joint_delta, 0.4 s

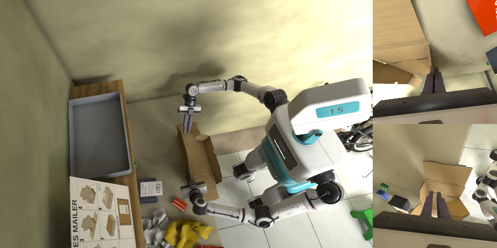R joints 6 54 4 92 89 -82 99, 463 -365 837, 30 57 -77, -95 22 -21, 12. L joints 48 0 -38 52 80 -72 107, 539 -120 824, -7 -83 -55, 100 -8 0, 2. Torso joints 345. Base. Camera 715 287 2235, -17 -44 -88, -95 32 2

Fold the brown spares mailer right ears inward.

R764441360205467430377500 L498500500502499503499498
